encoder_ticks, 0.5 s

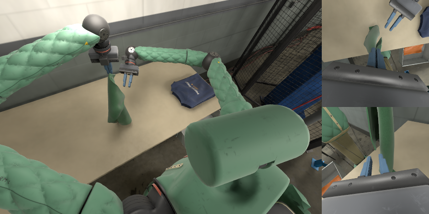R joints 84 35 -87 92 148 -85 -88, 708 -11 1151, -69 56 -45, 63 78 0, 20. L joints 112 40 -89 114 -72 93 -130, 665 78 1333, 7 -5 -100, -42 -91 2, 2. Torso joints 757. Base. Camera 110 204 1828, 43 -37 -82, -54 -83 9
3006,2447,1056,3090,3728,1082,1046,20,3326,2499,1035,3340,1232,3103,574,2,757,0,0,2048

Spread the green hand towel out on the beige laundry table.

2974,2437,1064,3151,3711,1140,1070,20,3326,2499,1035,3340,1233,3104,572,0,757,0,0,2048
